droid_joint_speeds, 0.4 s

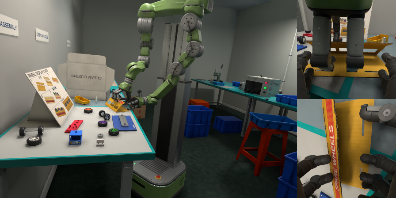R joints -29 -43 55 76 139 88 23, 389 -99 836, 33 -10 -94, -89 29 -35, 47, tips 18 -33 131, 18 31 131, -18 31 131, -18 -32 131. L joints -82 -17 42 16 49 84 28, 349 -97 826, 95 -30 -8, -30 -96 0, 126, tips 18 74 147, 18 -74 147, -18 -74 147, -18 74 147. Torso joints 814. Base. Camera 1220 815 1159, -76 -61 -22, -64 76 9

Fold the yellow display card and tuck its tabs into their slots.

[-0.04, 0.00, -0.06, 0.09, -0.21, -0.25, 0.21, 0.61, 0.000, 0.002, 0.000, 0.000, 0.000, 0.000, 0.000, 0.000, 0.000, 0.000, 0.000, 0.000, 0.00, 0.00, 0.00, 0.00, 0.00, 0.00, 0.00, 0.00, 0.000, 0.000, 0.000, 0.000, 0.000, 0.000, 0.000, 0.002, -0.003, 0.000, 0.000, 0.000, 0.000, 0.000, 0.000, 0.000]
